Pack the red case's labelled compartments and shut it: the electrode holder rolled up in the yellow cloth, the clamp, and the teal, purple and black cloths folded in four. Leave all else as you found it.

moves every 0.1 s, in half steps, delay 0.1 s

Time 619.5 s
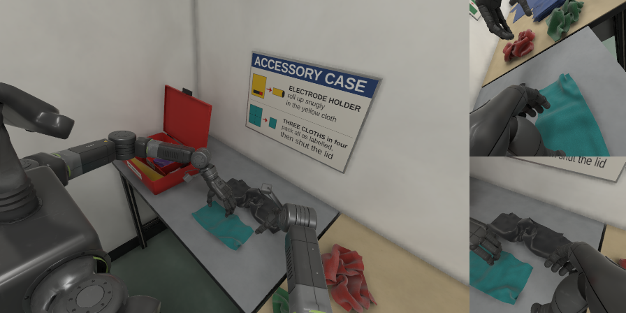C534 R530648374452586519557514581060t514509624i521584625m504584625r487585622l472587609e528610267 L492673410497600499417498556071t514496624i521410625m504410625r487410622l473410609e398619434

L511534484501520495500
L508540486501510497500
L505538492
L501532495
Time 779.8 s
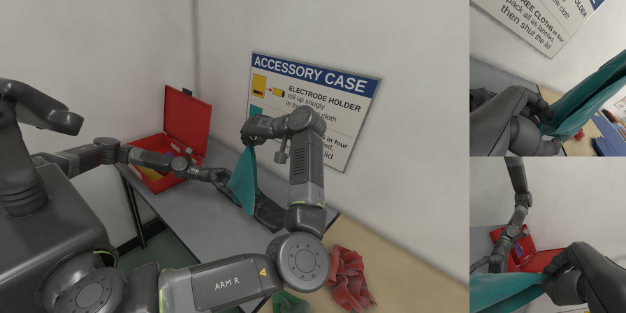C534 R515592407491583556410469532000t514548622i520556626m504553625r487549622l472551609e531597310 L502642411562518424422500437034t515478624i521429625m504429625r488429622l472426609e376627442

hold
hold
hold
hold
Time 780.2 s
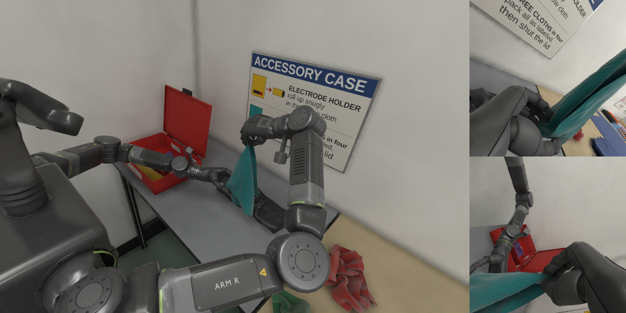C534 R515592407491583556410469532000t514548622i520556626m504553625r487549622l472551609e531597310 L502642411562518424422500437034t515478624i521429625m504429625r488429622l472426609e376627442

hold
hold
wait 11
L492500502t500499500i500501500m500501500r500501500l500501500
L487500506t500496500r500504500l500504500
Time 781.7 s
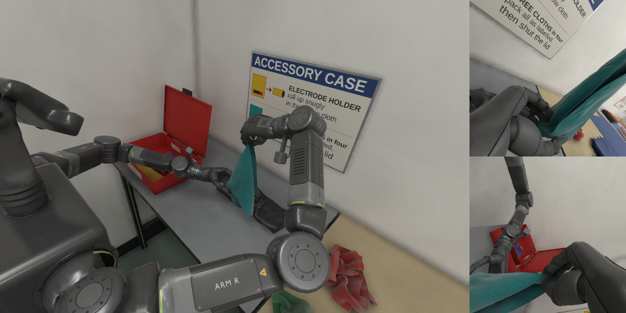C534 R515592407491583556410469532000t514548622i520556626m504553625r487549622l472551609e531597310 L501642411562518424422500437034t515478624i521429625m504429625r488429622l472426609e376627442

L486500508t500498500m500502500r500503500l500502500
L490500503t500497500i500501500m500501500l500503500
L494500501t501489498i500506499m500503499
Lt500501500i500501500m501500500
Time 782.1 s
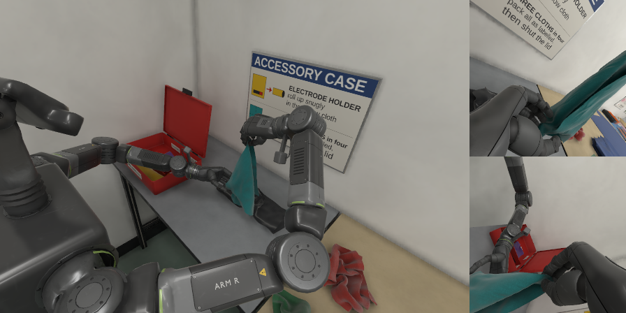C534 R515592407491583556410469532000t514548622i520556626m504553625r487549622l472551609e531597310 L500643412562518424422500437027t515473624i521431625m504431625r488432622l472430609e374628441

Lt500494499i500503500m500503500r500503500l500504500
Lt499503501i500500501m500501501l500503500
Lr500504500l501503500
Lt500496499i500503499m500501499r500504500l501503500
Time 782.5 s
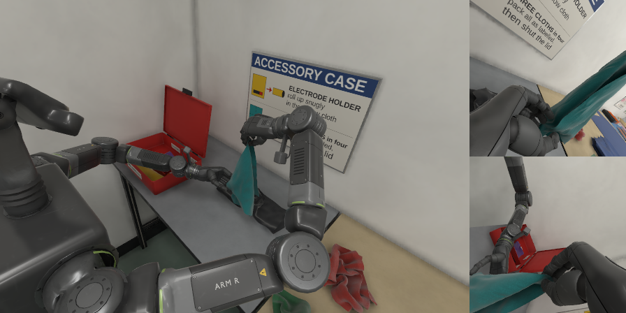C534 R515592407491583556410469532000t514548622i520556626m504553625r487549622l472551609e531597310 L500643412562518424422500437023t515471624i521433625m504433625r488434622l472433609e374628441

Lt501485496i500508498m500505498r500504500l500503500
Lt502478493i500511497m500506498l500503500
hold
Li499506498m500504499r500502500l500502500
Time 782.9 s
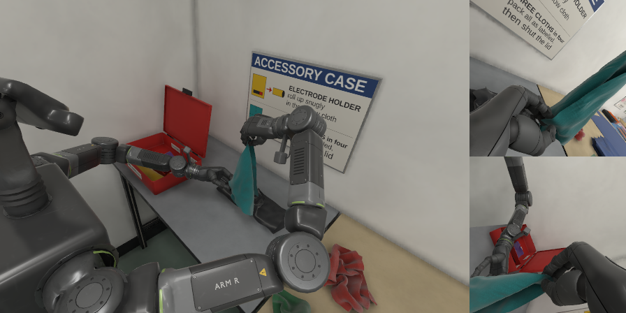C534 R515592407491583556410469532000t514548622i520556626m504553625r487549622l472551609e531597310 L500643412562518424422500437000t516455619i521442623m504438623r488438622l472436609e374628441

Lm500503500r500503500l500503500
Lt501496499i500505499
Lt501499500i500504499
Lt500501501i500503499r500502500l500502500
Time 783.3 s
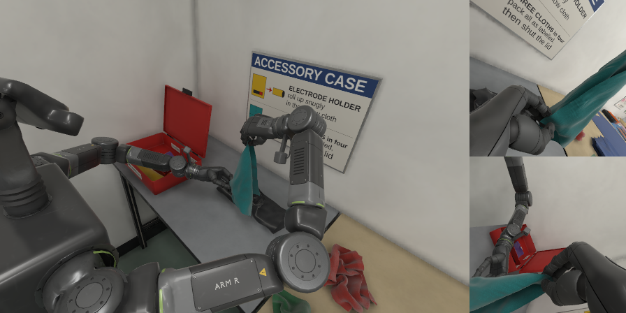C534 R515592407491583556410469532000t514548622i520556626m504553625r487549622l472551609e531597310 L500643412562518424422500437000t516455620i521441624m504441624r488441622l472439609e374628441

Lt500503502i500502500m500500501
Lt500506503i500500501m500499501
Lt500506502r500501500l500501500
Lr500502500l500502500
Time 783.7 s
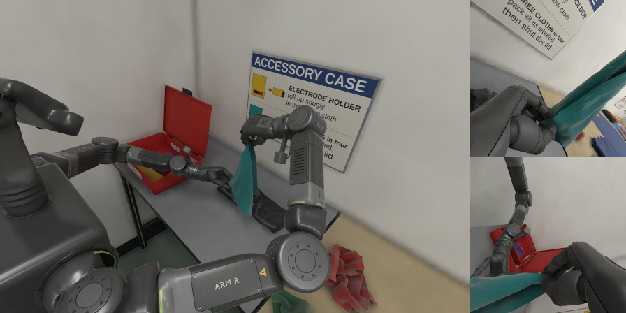C534 R515592407491583556410469532000t514548622i520556626m504553625r487549622l472551609e531597310 L500643412562518424422500437004t516460622i521442625m504440624r488443622l472441609e374628441

Lt499509502i500496501m500498501r500494500l500494500
L497494499
L498492501
Lm500499500
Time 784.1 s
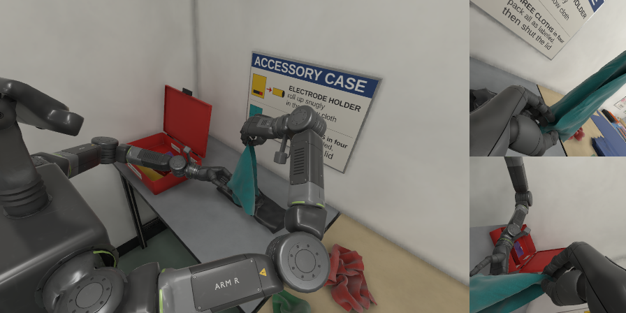C534 R515592407491583556410469532000t514548622i520556626m504553625r487549622l472551609e531597310 L500642413562518424422501437015t515468624i521438626m504438625r488438622l472436609e374627442

hold
hold
hold
hold
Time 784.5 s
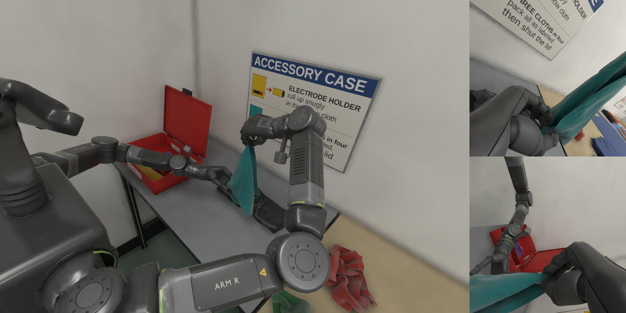C534 R515592407491583556410469532000t514548622i520556626m504553625r487549622l472551609e531597310 L500642413562518424422500437016t515469624i521438626m504438625r488437622l472435609e374627442

hold
hold
L497496499t500497500i500504500m500503500r500504500l500504500
L497494499t501496499i500503499m500501499r500506500l500506500
Lt501489497i500506498m500503499r500506500l500506500
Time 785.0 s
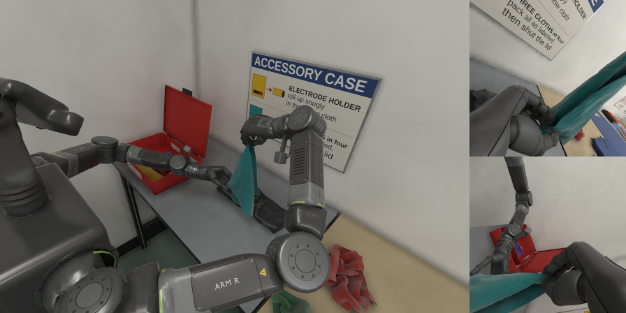C534 R515592407491583556410469532000t514548622i520556626m504553625r487549622l472551609e531597310 L500642413562518424422500437012t515467624i521440625m504439625r488440622l472438609e373627442

Lt500496500i500505500m500504500
Lt500499501i500502501r500506500l500506500
Lt499501502i500502501m500504501r500506500l500506500
Lt500498501i500505500m500504500r500506499l501506500
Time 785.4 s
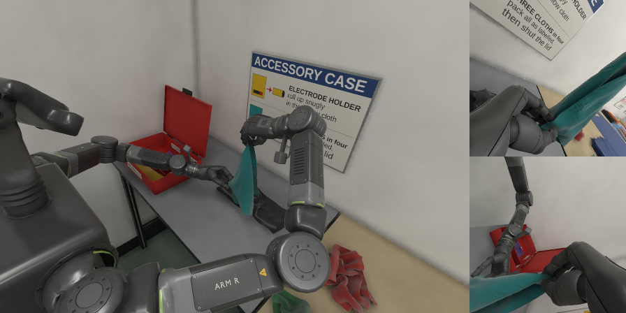C534 R515592407491583556410469532000t514548622i520556626m504553625r487549622l472551609e531597310 L499641413562518424422500437004t515463624i521444626m504443625r488447622l472445610e373627442

Lt500496500m500505500r500506499l501506500
Lt500494500i500506499m500505500
Lt500494500i500506499m500505500
Lt500493500m500505500
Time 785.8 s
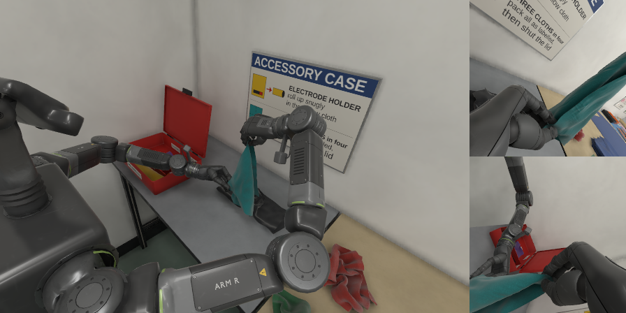C534 R515592407491583556410469532000t514548622i520556626m504553625r487549622l472551609e531597310 L499641413562518424422500437000t515461625i521447626m504448626r488453621l473451610e373627442

Lt501493498i500504499m500502499
Lt502484495i499509497m500504498
Lt503474490i498515494m501508496
Lt504470488i498517493m501509496
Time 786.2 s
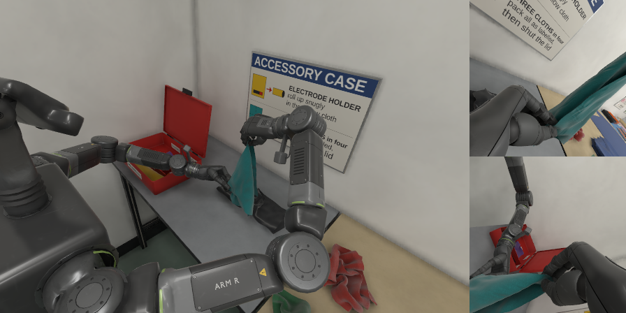C534 R515592407491583556410469532000t514548622i520556626m504553625r487549622l472551609e531597310 L499641413562518424422500437000t514459626i522448626m504450626r488453621l473451610e373627442

Lm501509496
hold
hold
hold
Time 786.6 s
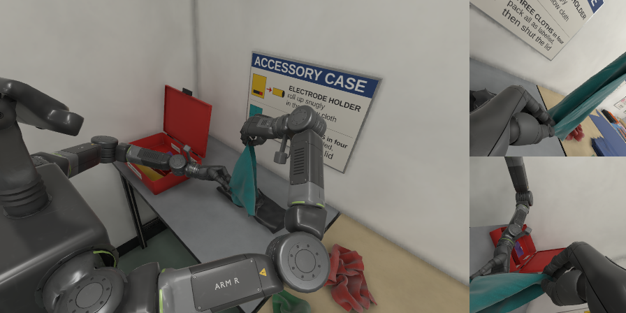C534 R515592407491583556410469532000t514548622i520556626m504553625r487549622l472551609e531597310 L499641413562518424422500437000t511458625i517447626m504451626r488453621l473451610e373627442

hold
hold
hold
hold
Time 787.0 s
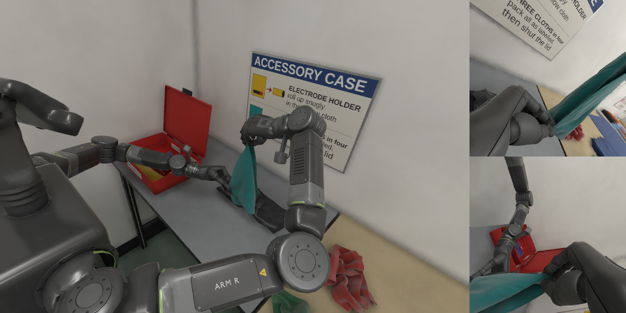C534 R515592407491583556410469532000t514548622i520556626m504553625r487549622l472551609e531597310 L499641413562518424422500437000t511458625i518447626m504451626r488453621l473451610e373627442

hold
hold
hold
Le500512496
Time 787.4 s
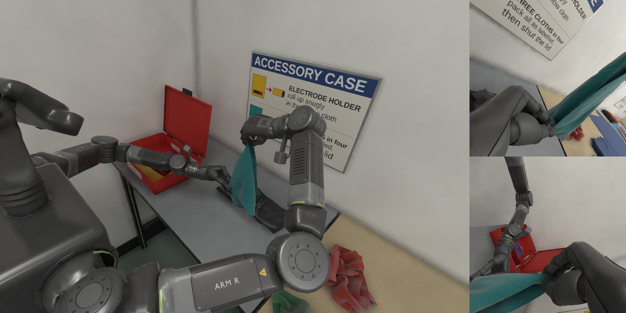C534 R515592407491583556410469532000t514548622i520556626m504553625r487549622l472551609e531597310 L499641413562518424422500437000t511458625i518447626m504451626r488453621l473451610e373627442

Le499520494
Lt507472489e498522492
Le499524491
L499496498e498530489
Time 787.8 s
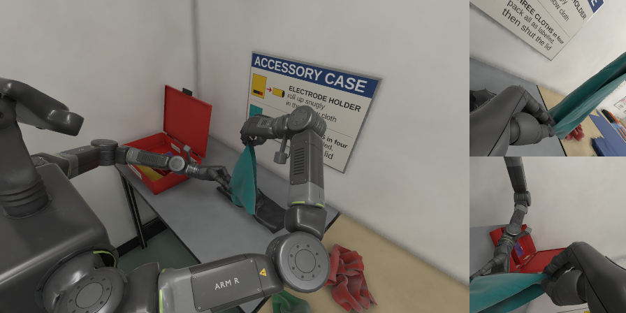C534 R515592407491583556410469532000t514548622i520556626m504553625r487549622l472551609e531597310 L500641413562518424422501437000t511457625i518447626m504450626r488453621l473451610e373631440

Le498538485
Le499546479
L497496499e500546477
R499498498499504503500 L494492501503500501500e497526488
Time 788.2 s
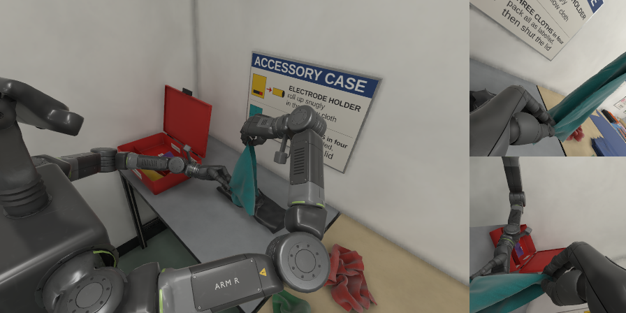C534 R515592407491583556410469532000t514548622i520556626m504553625r487549622l472551609e531597310 L500641413562518424422500437000t511457625i518447626m504450626r488453621l473451610e373637438

R499498498499510505500 L490484506507498503500e494500501
R500498496498516508500 L486482511510496505500
R500498496496520509500 L480480517513496506500
R501498495497522511500 L478482518514496508500
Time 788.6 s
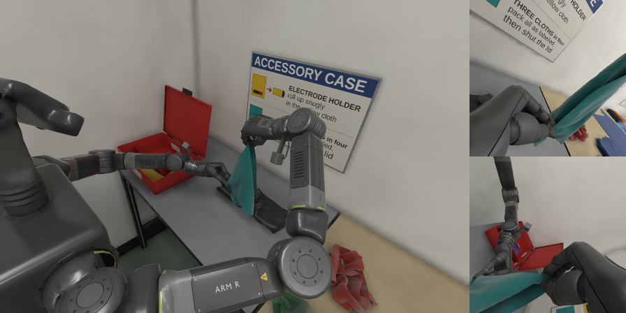C534 R515592406493583555416465541000t514548622i520556626m504553625r487549622l472551609e531597307 L497639416563525426424502435000t511457625i518447626m504450626r488453621l473451610e370637438

R501500495497522511500 L477482516514496508500
R500500496497522511500 L480482514516498507500
R501500497496522512500 L482480516516498507500
R501500497497522514500 L483482515515496510500
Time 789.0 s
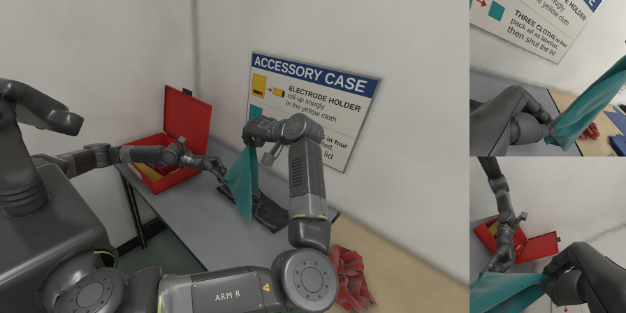C534 R516592406494584554427460555000t515548622i520556626m504553624r487549622l472551609e532598302 L493636419563536431425505434000t511458625i518447626m504450626r488453621l473451610e367632440

R502502496498524513500 L480482514515496510500
R501502495497522511500 L482482513516496507500
R501502495497522511500 L484480512516496507500
R500502496497522511500e502490476 L486482511514496508500
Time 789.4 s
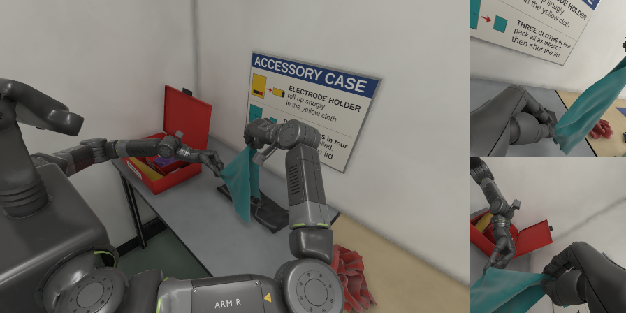C534 R517593405496585553439456565000t515548622i520556626m504553624r487549622l472551609e533599299 L490633422563545437427508433000t511458625i518447626m504451626r488453621l473451610e365629441

R501504495496522512500 L486480511514498508500
R501502495496522512500 L487480510514498508500
R502504496497522511500 L487482510514496508500
R501504497497522511500 L487482510516496507500
